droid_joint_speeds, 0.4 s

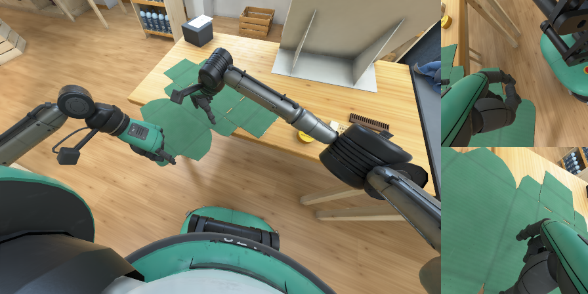R joints 70 2 -68 83 42 -76 20, 496 163 42, -8 -11 -99, 64 76 -14, 65, tips 15 -8 124, 15 101 125, 6 44 74, -10 40 66, -21 39 60. L joints -25 64 27 139 85 -81 -53, 305 276 47, -1 22 -97, -8 97 22, 0, tips 32 -78 94, 29 -110 121, 5 -41 64, -10 -38 59, -22 -37 55. Torso joints 159. Base. Head 12 50. Camera 172 16 458, 43 13 -89, 20 -98 -5

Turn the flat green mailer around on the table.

[-0.05, 0.00, -0.03, -0.04, -0.04, 0.07, -0.01, 0.31, 0.000, 0.000, 0.000, 0.000, 0.000, 0.000, 0.000, 0.000, 0.000, 0.000, 0.000, 0.000, 0.000, 0.000, 0.000, -0.02, 0.06, -0.25, -0.12, -0.14, 0.23, -0.07, 1.00, 0.000, 0.000, 0.000, 0.000, 0.000, 0.000, 0.000, 0.000, 0.000, 0.000, 0.000, 0.000, 0.000, 0.000, 0.000, -0.001, 0.000, 0.000, 0.000, 0.00, 0.00]
